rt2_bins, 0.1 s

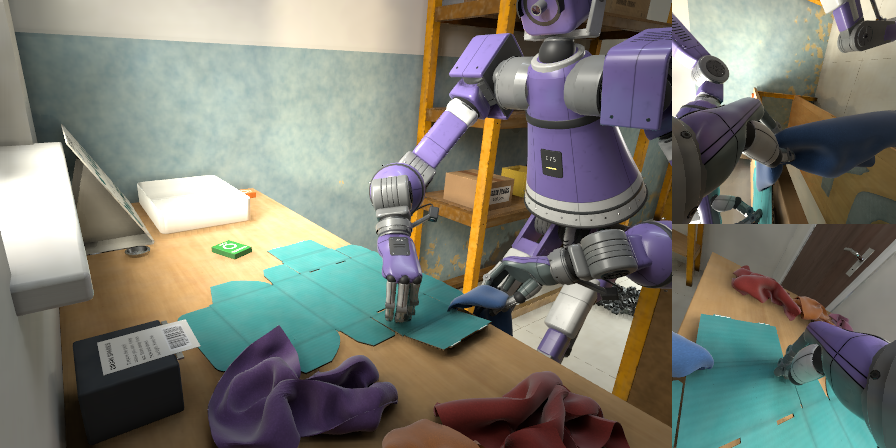R 568 85 762, 5 8 -100, 53 84 10, 0, tips 14 55 119, 21 45 123, 4 50 125, -13 51 122. L 369 118 737, 63 -27 -73, 34 94 -6, 0, tips 16 -36 125, 22 -50 126, 9 -51 127, -13 -47 122. Base. Camera 1036 560 1155, -53 -78 -33, -83 55 2

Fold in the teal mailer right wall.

0 128 129 125 128 128 128 255 128 128 128 128 128 128 128 128 128 128 128 128 127 126 130 127 139 123 255 128 128 128 128 128 128 128 128 128 128 128 128 128 128 128
